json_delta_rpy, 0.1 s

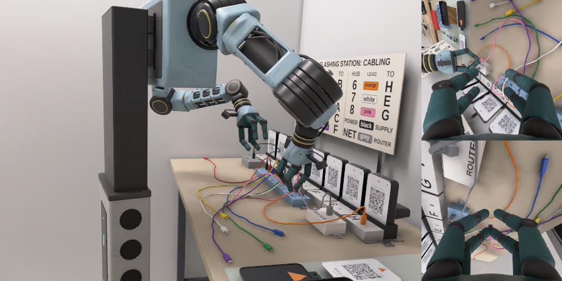R 335 -165 110, 2 34 -94, -98 -16 -8, 6, tips 19 -12 131, 19 11 131, -19 4 127, -19 -9 130. L 328 18 199, -1 -71 -71, 0 71 -71, 44, tips 18 30 131, 19 -30 131, -19 -30 131, -19 30 131. Base. Camera -282 -970 407, 40 90 -18, 91 -40 3

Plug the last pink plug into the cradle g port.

{"right": {"position": {"x": 0.4, "y": 6.0, "z": 1.1}, "rotation": {"roll": 1.9, "pitch": 1.1, "yaw": -1.9}}, "left": {"position": {"x": 0.4, "y": -15.0, "z": -6.1}}}
